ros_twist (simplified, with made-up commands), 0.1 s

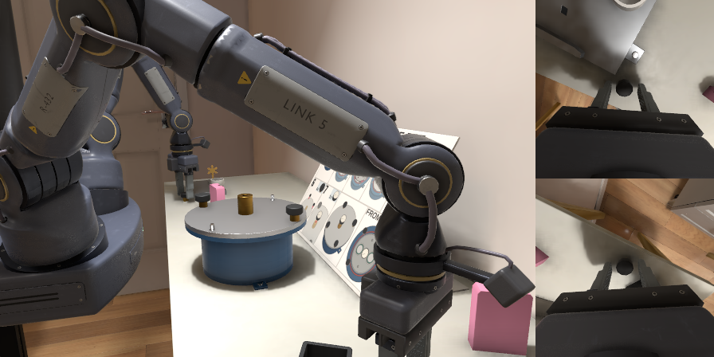R 491 -519 25, 0 0 -100, -83 -56 0, 47. L 274 388 26, 0 0 -100, 47 -88 0, 47. Base. Camera 288 -844 327, 19 96 -21, 98 -20 -3

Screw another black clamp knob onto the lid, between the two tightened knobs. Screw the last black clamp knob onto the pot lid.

right_twist: {linear: {x: 0.000, y: 0.000, z: 0.000}, angular: {x: 0.00, y: 0.00, z: 0.00}}
right_gripper: {position: 0.019}
left_twist: {linear: {x: -0.001, y: 0.003, z: -0.002}, angular: {x: 0.00, y: 0.00, z: 0.00}}
left_gripper: {position: 0.020}
cmd_vel: {linear: {x: 0.000, y: 0.000}, angular: {z: 0.00}}
